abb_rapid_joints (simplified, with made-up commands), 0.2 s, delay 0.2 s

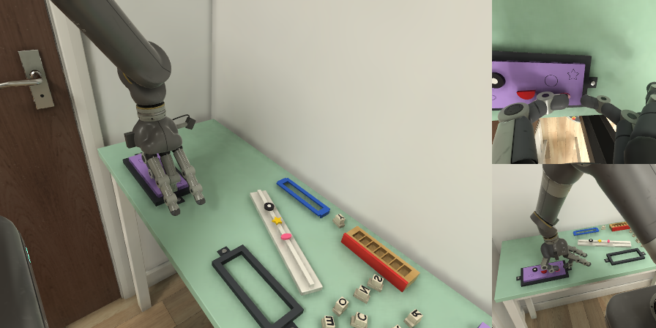R joints -61 33 -28 114 1 48 104, 446 264 30, 0 -13 -99, -1 -99 13, 18, tips 0 -20 155, 30 124 157, 0 21 160, -30 124 157. Torso joints 699. Camera 206 -307 509, 55 62 -56, 78 -62 7
MoveAbsJ [-61.4,33.1,-28.1,114.4,1.2,47.7,104.0], v10, fine, tool0;
g_MoveTo 18.1;
Set_thumb [0.0,-20.4,155.1];
Set_index [30.3,124.4,156.9];
Set_middle [0.0,21.0,160.4];
Set_ring [-30.3,124.3,157.1];
Set_torso [699.0];

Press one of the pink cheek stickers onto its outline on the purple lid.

MoveAbsJ [-61.9,32.6,-28.7,114.4,0.1,48.7,104.1], v30, fine, tool0;
g_MoveTo 25.1;
Set_thumb [0.0,-27.9,161.4];
Set_index [30.3,124.4,156.8];
Set_middle [0.0,21.1,160.4];
Set_ring [-30.3,124.2,157.2];
